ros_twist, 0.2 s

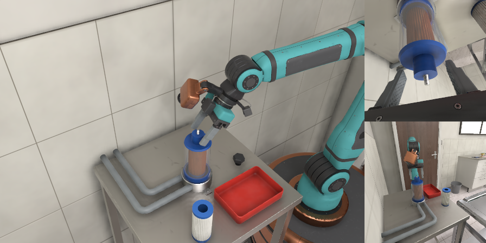R 602 -155 215, 53 -15 -83, 28 96 0, 68. Camera 1077 467 928, -42 -63 -65, -83 56 0

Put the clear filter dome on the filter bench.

twist: {linear: {x: 0.013, y: -0.003, z: -0.019}, angular: {x: 0.00, y: 0.00, z: 0.00}}
gripper: {position: 0.068}
